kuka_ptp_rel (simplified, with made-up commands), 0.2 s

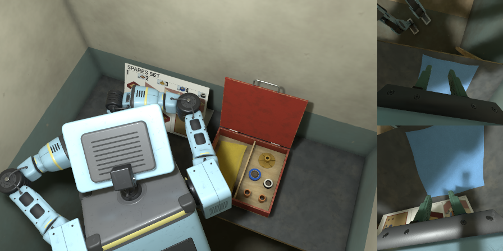R joints 110 16 -86 81 -93 92 -67, 541 -47 140, 0 1 -100, 74 67 0, 40. L joints 115 32 -92 117 91 -88 37, 410 100 141, 0 0 -100, 74 67 0, 40. Torso joints 435. Base. Camera -339 -111 1591, 46 -12 -88, -39 -92 -8

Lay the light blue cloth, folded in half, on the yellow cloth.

R: PTP_REL {A1 -1.22, A2 -0.86, A3 -0.68, A4 -2.66, A5 -1.05, A6 -1.32, A7 -1.81}
L: PTP_REL {A1 -1.56, A2 -0.28, A3 -0.95, A4 -1.67, A5 -1.87, A6 1.01, A7 -1.33}
